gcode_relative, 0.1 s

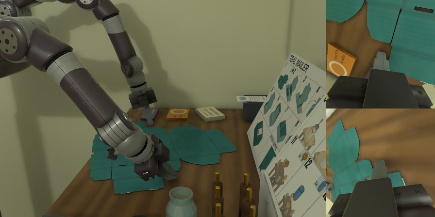R 666 -169 819, 42 49 -76, 10 -86 -50, 0. L 537 224 814, 24 8 -97, -92 -30 -25, 0. Base. Camera 768 -846 1225, -16 94 -31, 99 15 -4

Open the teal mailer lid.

T1 G91 G1 X-8.9 Y-2.4 Z0.2 A-0.1 B-0.2 C-0.1 S0.0
T2 G91 G1 X-1.2 Y-1.5 Z1.0 A0.0 B0.1 C-1.0 S0.0
